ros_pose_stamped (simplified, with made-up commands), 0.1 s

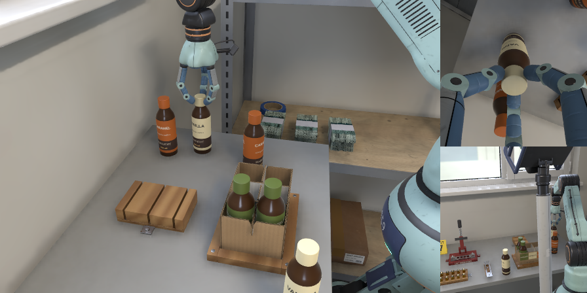R 521 -191 1011, 0 1 -100, 7 100 1, 27, tips 0 -20 147, 19 11 147, -19 11 147. Base. Camera 336 640 1399, 14 -83 -54, -99 -16 -1
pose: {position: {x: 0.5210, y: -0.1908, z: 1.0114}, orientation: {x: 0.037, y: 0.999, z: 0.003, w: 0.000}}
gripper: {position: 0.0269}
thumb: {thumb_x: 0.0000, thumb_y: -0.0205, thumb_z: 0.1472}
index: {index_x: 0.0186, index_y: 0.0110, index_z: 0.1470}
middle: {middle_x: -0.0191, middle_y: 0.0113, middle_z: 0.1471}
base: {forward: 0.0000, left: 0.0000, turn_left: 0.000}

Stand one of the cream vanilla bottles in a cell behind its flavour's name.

pose: {position: {x: 0.5210, y: -0.1904, z: 1.0113}, orientation: {x: 0.037, y: 0.999, z: 0.003, w: 0.000}}
gripper: {position: 0.0098}
thumb: {thumb_x: 0.0000, thumb_y: -0.0065, thumb_z: 0.1401}
index: {index_x: 0.0006, index_y: 0.0000, index_z: 0.1370}
middle: {middle_x: -0.0011, middle_y: 0.0003, middle_z: 0.1371}
base: {forward: -0.0001, left: 0.0000, turn_left: 0.000}
